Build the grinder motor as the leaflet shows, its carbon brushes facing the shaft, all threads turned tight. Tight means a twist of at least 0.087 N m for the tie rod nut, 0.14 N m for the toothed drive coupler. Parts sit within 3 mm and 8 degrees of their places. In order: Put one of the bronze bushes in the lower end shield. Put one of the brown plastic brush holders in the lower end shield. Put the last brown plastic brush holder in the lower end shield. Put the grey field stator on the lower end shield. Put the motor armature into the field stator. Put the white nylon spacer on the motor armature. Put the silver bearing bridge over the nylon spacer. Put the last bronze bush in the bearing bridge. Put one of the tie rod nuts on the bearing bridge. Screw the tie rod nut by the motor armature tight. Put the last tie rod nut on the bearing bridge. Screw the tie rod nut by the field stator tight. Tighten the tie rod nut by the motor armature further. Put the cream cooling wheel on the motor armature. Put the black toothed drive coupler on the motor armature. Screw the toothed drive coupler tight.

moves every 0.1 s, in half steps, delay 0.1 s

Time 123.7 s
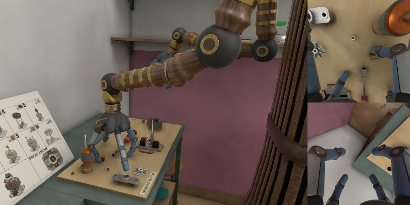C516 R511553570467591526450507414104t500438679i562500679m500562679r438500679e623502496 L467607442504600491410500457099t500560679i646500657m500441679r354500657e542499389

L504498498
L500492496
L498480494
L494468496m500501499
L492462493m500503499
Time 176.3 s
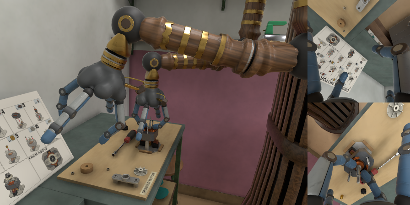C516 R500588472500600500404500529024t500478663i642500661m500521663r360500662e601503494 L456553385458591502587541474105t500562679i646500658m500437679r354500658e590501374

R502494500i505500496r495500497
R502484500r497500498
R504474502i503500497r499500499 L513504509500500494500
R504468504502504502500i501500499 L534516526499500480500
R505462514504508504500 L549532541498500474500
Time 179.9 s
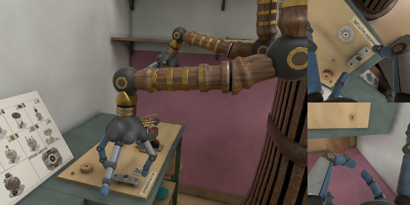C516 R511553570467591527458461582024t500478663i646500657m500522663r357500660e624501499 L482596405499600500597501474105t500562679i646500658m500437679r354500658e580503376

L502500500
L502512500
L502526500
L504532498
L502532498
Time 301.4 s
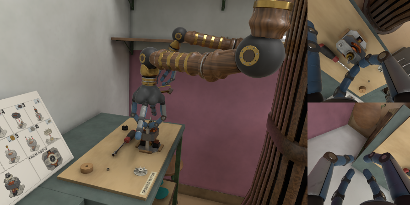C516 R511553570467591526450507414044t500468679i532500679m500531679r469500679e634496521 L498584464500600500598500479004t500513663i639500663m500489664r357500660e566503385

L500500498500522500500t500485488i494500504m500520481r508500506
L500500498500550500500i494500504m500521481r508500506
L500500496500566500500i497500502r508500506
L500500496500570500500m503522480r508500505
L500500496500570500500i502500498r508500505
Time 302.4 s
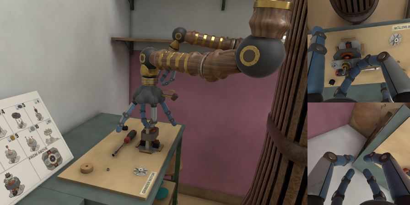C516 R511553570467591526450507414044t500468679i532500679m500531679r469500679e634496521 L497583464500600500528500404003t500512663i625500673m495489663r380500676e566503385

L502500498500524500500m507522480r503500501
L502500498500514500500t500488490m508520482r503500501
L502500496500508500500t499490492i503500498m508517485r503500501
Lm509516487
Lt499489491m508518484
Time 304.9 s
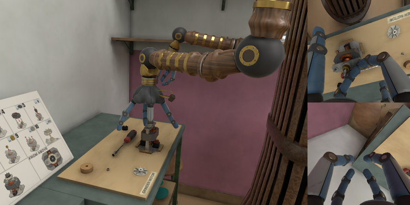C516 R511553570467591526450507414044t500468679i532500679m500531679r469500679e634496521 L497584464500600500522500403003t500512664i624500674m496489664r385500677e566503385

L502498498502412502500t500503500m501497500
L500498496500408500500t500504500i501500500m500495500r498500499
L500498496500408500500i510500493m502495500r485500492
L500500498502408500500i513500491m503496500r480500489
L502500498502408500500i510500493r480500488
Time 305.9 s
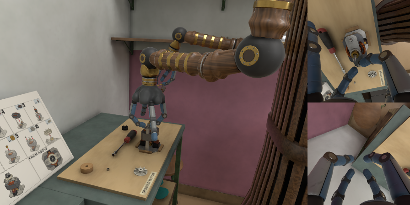C516 R511553570467591526450507414044t500468679i532500679m500531679r469500679e634496521 L497583464499600500590501544015t500517663i641500662m499482663r355500659e566503385

L502500498500436500500i505500496
L502498498500474500500
hold
Lt500501499
Lt500498499m500501500
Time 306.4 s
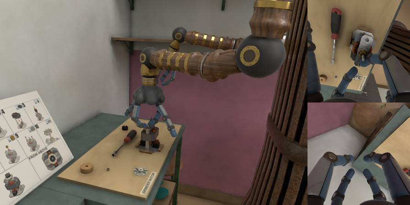C516 R511553570467591526450507414044t500468679i532500679m500531679r469500679e634496521 L498583464499600500573501568015t500517663i646500658m500483662r354500657e566503385

Lt500495500m500504501
hold
Lt500495500m500505500
Lt500500499m500506500
L500500496t500500499m500506499
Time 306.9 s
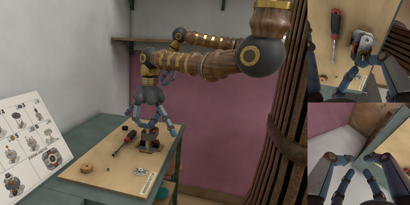C516 R511553570467591526450507414044t500468679i532500679m500531679r469500679e634496521 L498583464499600500573501568005t500512664i646500658m500487663r354500657e566503385

Lm500506499
L502500498500526500500t500495497i499500501m500505496r501500501
L502500498500562500500t500489492i495500505m500512489r505500505
L502500498500580500500t500484488i493500506m500519482r508500506
L502500496500584500500i491500507m501521481r508500506
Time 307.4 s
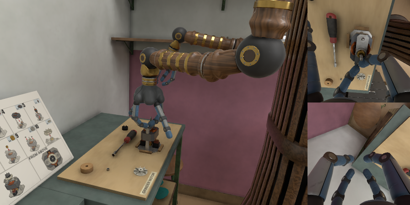C516 R511553570467591526450507414044t500468679i532500679m500531679r469500679e634496521 L498583464499600500590501543004t500513663i643500660m498489664r357500660e566503385

L500500496500586500500i491500507m503521481r508500506
L500500494498586500500i494500504r508500505
L500500494498584500500i497500502m505521481r508500505
L500500496500584500500r508500505
L500500496500586500500m506522481r508500505
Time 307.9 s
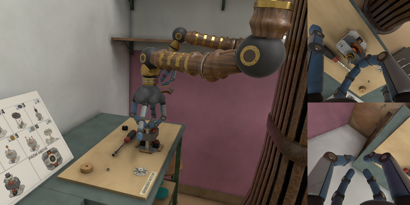C516 R511553570467591526450507414044t500468679i532500679m500531679r469500679e634496521 L498583464499600500590501457004t500513664i627500672m496489664r371500670e566503385

L500500498500586500500r508500505
L502500498500584500500i502500498r509500504
L502500498500584500500r508500504
L502500498500568500500
L502500498500542500500
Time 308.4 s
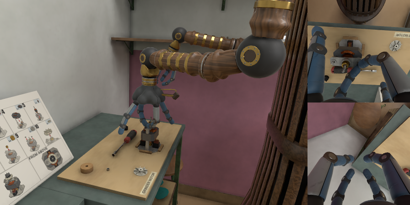C516 R511553570467591526450507414044t500468679i532500679m500531679r469500679e634496521 L497583464499600500535501406003t500512663i623500675m496489664r383500676e566503385

L502500498500524500500t499486488m508522481
L502500496500514500500
L502500496500508500500
hold
L502500498t499486488m510522480r501500500
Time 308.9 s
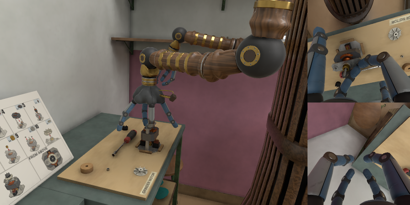C516 R511553570467591526450507414044t500468679i532500679m500531679r469500679e634496521 L497583464499600500523500403003t500512664i623500675m496489664r384500677e566503385

hold
Lt499486488
Lt499486488
Lt499486488m510522480
Lt498486488
Lt498486488
Lt498486488
Lt498486488m511522480
Lt498486488
Lt498486488
Lt498486488
Lt498486488m511522480
Lt498486488
Lt498486488m512522480
Lt498486488
Lt498487489i506500497m507521481
L504500498500496500500t499494496i503500499m503510493
L504500498500490500500t500501500i499500500m499500500
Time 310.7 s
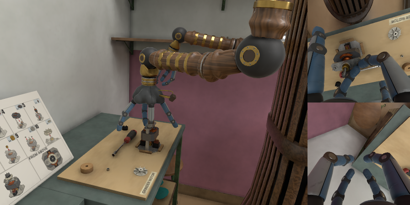C516 R511553570467591526450507414044t500468679i532500679m500531679r469500679e634496521 L497583464499600500524500403003t500512664i626500673m497489664r385500677e566503385

L504500498500464500500i497500502m500499500
L504500498500430500500t500502500m500498500
L502500498500410500500t500503500m500497500
L500498498500406500500t500504500i506500496m501495500r494500498
L500498496502406500500i509500494m502494500r484500492
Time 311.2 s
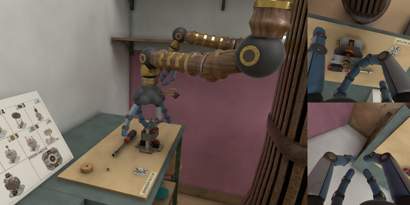C516 R511553570467591526450507414044t500468679i532500679m500531679r469500679e634496521 L498584464500600499577500436009t500515664i623500675m497486664r383500676e566503385

L500498496502406502500t500502499i516500489m503496499r483500491
L500498498500434500500i513500491r484500490
L502498498500474500500i516500488r485500489
Lr488500491
Li508500493r492500493
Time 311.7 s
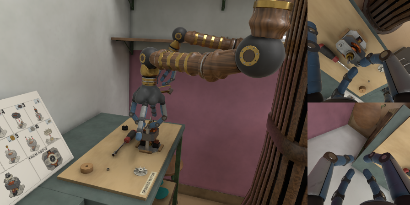C516 R511553570467591526450507414044t500468679i532500679m500531679r469500679e634496521 L498583464499600500598501479015t500517663i642500661m500482663r358500661e566503385

Lt500499500m500501500
Lt500495500m500505500r498500498
hold
Lt500495500m500505500
Lt500495500m500505500
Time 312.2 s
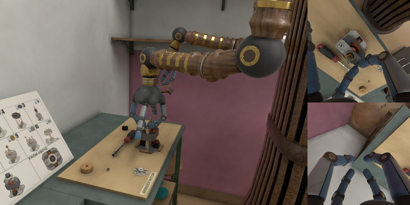C516 R511553570467591526450507414044t500468679i532500679m500531679r469500679e634496521 L498583463499600500598501479006t500513663i646500658m500487663r354500657e566503385

Lt500501500m500505500
Lt500501499m500502500
L500502498500520500500t500495496i498500501m500506494r502500502
L500500498500550500500t500489492i494500505m500513488r507500506
L500500498500566500500t500484488i492500506m501520482r508500506
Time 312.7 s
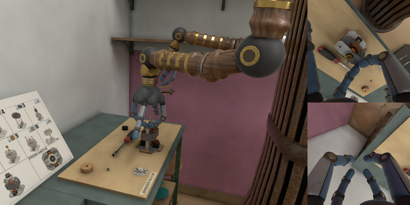C516 R511553570467591526450507414044t500468679i532500679m500531679r469500679e634496521 L498584464499600500592500462004t500513663i643500660m498489663r356500659e566503385

L500500496500570500500i492500506m502521481r508500506
L500498496500570500500i492500506r508500506
L500500496500570500500i492500505m505521481r508500505
L500500496500570500500i492500505r508500505
L500498498500568500500i492500505r508500505
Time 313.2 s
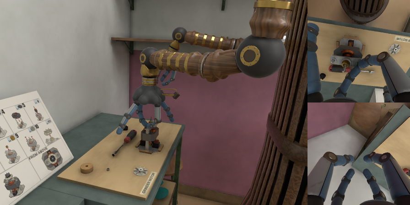C516 R511553570467591526450507414044t500468679i532500679m500531679r469500679e634496521 L498584463499600500543500410003t500511663i629500669m496489663r371500669e566503385

L502498498500554500500i492500505m506521481r508500505
L502500498500538500500i492500504r508500505
L502500498500524500500i492500504r509500504
L502500498500514500500t500487490i493500504m508519484r508500504
L502500498500508500500t499490492i494500503m508516487r506500503
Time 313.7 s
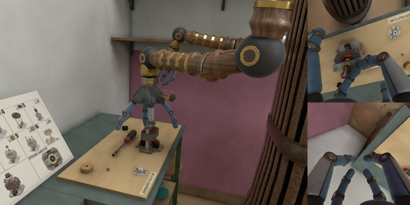C516 R511553570467591526450507414044t500468679i532500679m500531679r469500679e634496521 L497583464500600500517500401003t500511663i619500675m495489663r382500676e566503385

Lt499490492m509515488
Lt499489491m509517486
Lt499487489m509519483
Lt499486488m509521481
Lt499486488i501500500r499500500
Lt499486488
Lt499486488
hold
Lt499486488m510521482
Lt499486487m510521481
Lt498486487
Lt499486487
Lt499486488m511521482
Lt498486488
Lt498486487
Lt498486487m511521481
Lt498486487
Lt498486488
Lt498486488m512521482
Lt498486488
Lt498486488
Lt498486487
Lt498486487
Lt498485487
Lt498487489m508520483
L506500498500496500500t499494495m503509493
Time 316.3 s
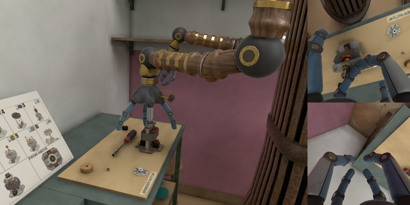C516 R511553570467591526450507414044t500468679i532500679m500531679r469500679e634496521 L497583463499600500516500401003t500511663i616500677m497489663r384500677e566503385

L506500498500490500500t500501500m501500500
L504500498500462500500m500499500
L504500498500428500500t500502500m500498500
L502498498502408500500t500503500m500497500
L500498498502404500500t500504500i502500499m500495500r498500499
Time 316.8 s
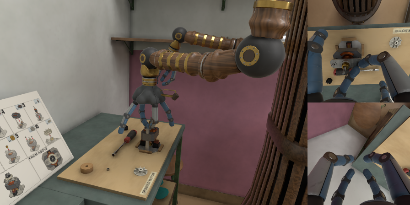C516 R511553570467591526450507414044t500468679i532500679m500531679r469500679e634496521 L498584464499600500560500420007t500514663i616500677m497487663r384500677e566503385

L500498496500404500500t500504500i516500492m502495500r484500491
L500500496500404500500i520500489r483500490
L500500498500424500500i520500486m502499500r483500490
L502498498502462500500i514500489r484500489
Li510500492m501500500r488500491
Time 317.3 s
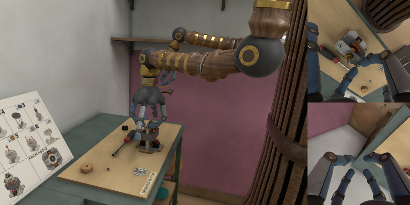C516 R511553570467591526450507414044t500468679i532500679m500531679r469500679e634496521 L497584464500600500598500479015t500518663i639500663m499483663r362500664e566503385

Li506500495
Li503500497r496500496
Lt500494500m501505500
hold
Lt500494499m500506499
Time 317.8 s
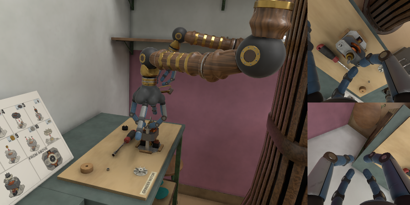C516 R511553570467591526450507414044t500468679i532500679m500531679r469500679e634496521 L498584464500600500598500479008t500513664i645500658m500486664r355500658e566503385

Lt500499499m500506499
Lm500505500
Lt500497498m500502498
Lt500491494i497500503m500510491r505500504
Lt500486490i494500505m500517485r508500506
L500500498500512502500t500485488i492500506m500521481r508500506
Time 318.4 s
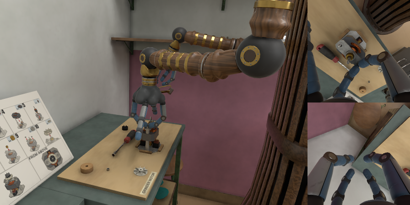C516 R511553570467591526450507414044t500468679i532500679m500531679r469500679e634496521 L498583464500600500598500479004t500512663i643500660m500489663r359500661e566503385

L500500498500540502500i492500506r508500506
L500500498500562500500i492500506r508500506
L498500496498570500500i492500505r508500505
L498500496498572500500i492500505m503521481r508500505
L498500496500570500500i492500505m504521481r508500505
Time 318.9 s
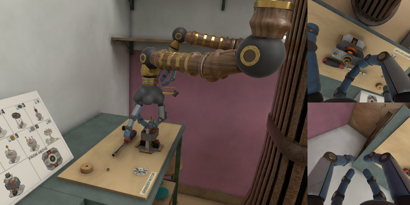C516 R511553570467591526450507414044t500468679i532500679m500531679r469500679e634496521 L498583464499600500573500432004t500512664i630500669m497489663r371500669e566503385

L498500496500570500500i493500504m505521481r507500504
L500500496500570500500i493500504r508500504
L502500498500560500500i493500504r507500504
L502500498500542500500
L502500498500528500500i494500503m507521480r505500502
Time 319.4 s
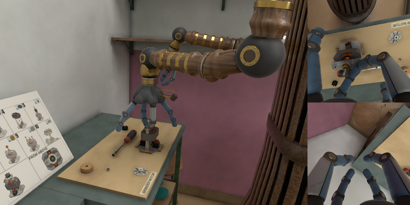C516 R511553570467591526450507414044t500468679i532500679m500531679r469500679e634496521 L498583464499600500522500403003t500512663i619500675m495489663r382500676e566503385

L500500498500518500500t500487489i495500502m508520482r504500502
L502500498500510500500t499490492i496500502m508517486
Lt499488490m508519483
Lt499487489m508521481
Lt499486488m508521480
Lt499486488
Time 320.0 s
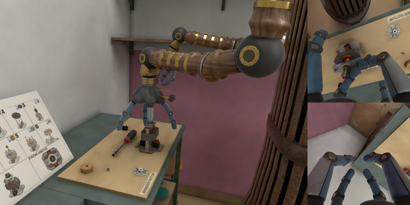C516 R511553570467591526450507414044t500468679i532500679m500531679r469500679e634496521 L497583464499600500516500401003t500512664i616500677m496489663r384500677e566503385

Lt499486488i501500500m509522480
Lt499486488
Lt499486488r499500500
Lt499486488m510522480
Lt499486489
Lt498486489
Lt498486489
Lt498486488
Lt498486488m510522479
Lt498486488m511522479
Lt498486488
Lt498486488
Lt498486488
Lt498486488m511522479
Lt498486488
Lt498486488m512522479
Lt498486488
Lt498486488
L504500496500502500500t498486488
Lt498486488
Lt498486488
Lt499492494m506513489
Lt500499499m501501499
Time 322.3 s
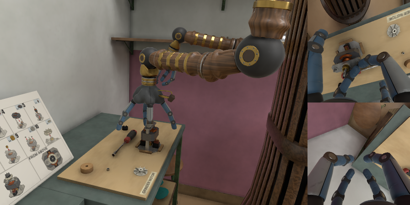C516 R511553570467591526450507414044t500468679i532500679m500531679r469500679e634496521 L497583464499600500516500401003t500512664i616500677m497489663r384500677e566503385

Lt500501500m500499500
Lt500502500m500498500
L504498498t500503500m500498500
Lt500503500m500497500
Lt500505500i512500493m501494500r488500493
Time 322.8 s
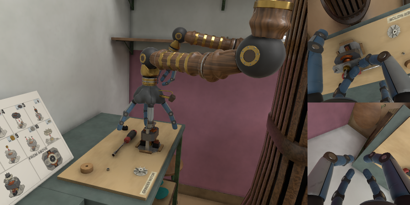C516 R511553570467591526450507414044t500468679i532500679m500531679r469500679e634496521 L498583464499600500515500401009t500515664i616500677m497487663r384500677e566503385

Li517500491m502495500r483500490
Li523500486r483500490
Li516500489m502499500r484500489
Lt500500499i510500492r487500490
Li505500496r490500492
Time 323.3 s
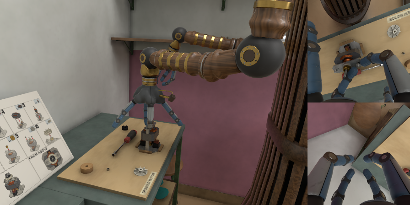C516 R511553570467591526450507414044t500468679i532500679m500531679r469500679e634496521 L498583464499600500515500401017t500519663i640500663m500482663r360500663e566503385

L500496498i505500496
L500492498i505500496
L502488498r499500499
L502482496i502500498r499500499
L502476496
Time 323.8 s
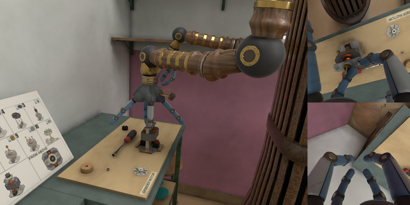C516 R511553570467591526450507414044t500468679i532500679m500531679r469500679e634496521 L498581464499600500515500401017t500519663i645500658m500482663r355500658e566503385

L502474496
L502480498
L500490498
hold
hold
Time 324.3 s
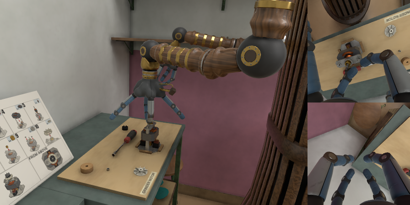C516 R511553570467591526450507414044t500468679i532500679m500531679r469500679e634496521 L498577464499600500515500401017t500519663i646500658m500482663r354500657e566503384

hold
L480496469506486506500t500501500m500498500
L456494439513474511500
L445500420515472515500
L441510416513474517500
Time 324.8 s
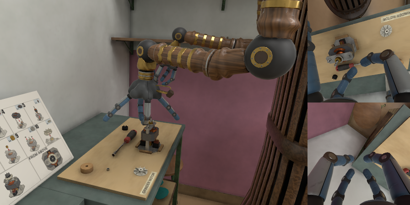C516 R511553570467591526450507414044t500468679i532500679m500531679r469500679e634496521 L489577454492600506529508405019t500519663i646500657m500480663r354500657e573503379

L439518418507476510500
L437526420502476502500
L435534424496476494500
L437544426491476487500
L444556434491478485500
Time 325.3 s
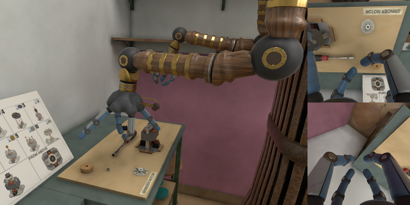C516 R511553570467591526450507414044t500468679i532500679m500531679r469500679e634496520 L471585433492600505550508414020t500519663i646500657m500480663r354500657e568503380

L456566443493480486500
L471568460495484492500
L485562477496488498500
L497538490498494500500
hold
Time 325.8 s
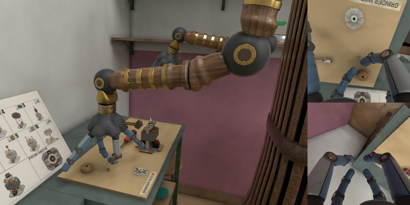C516 R511553570467591526450507414044t500468679i532500679m500531679r469500679e634496521 L464602423500600500562500421020t500519663i646500657m500480663r354500657e556502384

hold
hold
L502516498
L500530498
L500534500
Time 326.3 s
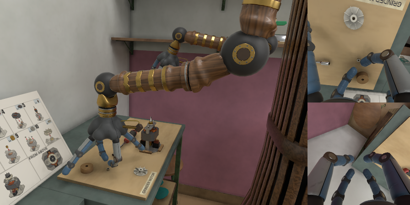C516 R511553570467591526450507414044t500468679i532500679m500531679r469500679e634496521 L464605423500600500562500421020t500519663i646500657m500480663r354500657e555502384

L500528500
L504522498
L502514496
L502508498
L502504498
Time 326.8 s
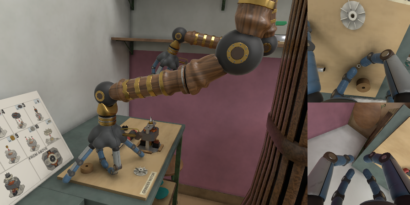C516 R511553570467591526450507414044t500468679i532500679m500531679r469500679e634496521 L464611424499600500562500421020t500519663i646500657m500480663r354500657e553502385

hold
hold
L500498498t500495500m500505500
L502496498
L502496498t500495500m500505500
Lt500495500m500505500
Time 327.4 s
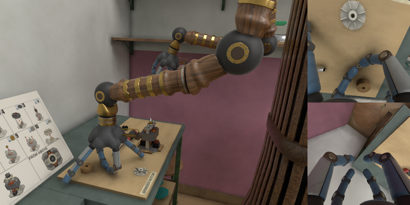C516 R511553570467591526450507414044t500468679i532500679m500531679r469500679e634496521 L464611424499600500562500421010t500514663i646500657m500485663r354500657e554502385

Lt500495500m500505500
L500498498t500495500m500506500
Lt500499499i499500501m500503498r501500501
Lt500498497i495500505m500505495r506500505
Lt500498497m500504496
